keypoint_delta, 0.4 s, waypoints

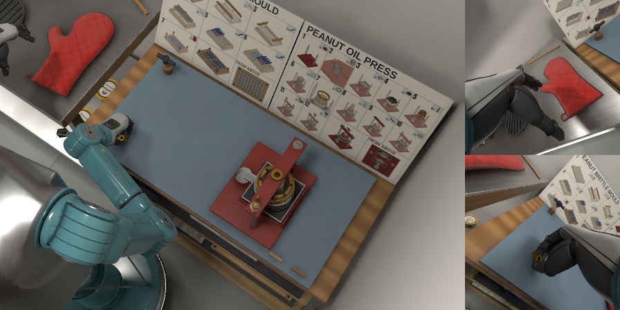R -322 1348 613, 1 100 2, 56 -2 83, 11, tips 16 31 124, 23 57 125, 6 57 125. L -585 1195 787, 0 100 0, -42 0 -91, 96, tips 15 12 123, 21 -106 124, 4 -106 125. Base. Camera 1387, -1 92 38, 100 1 0

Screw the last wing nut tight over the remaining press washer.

R613445478503500510496501487t500510497i500496499m500495498 L500500500t500500500m500500500 B500500500
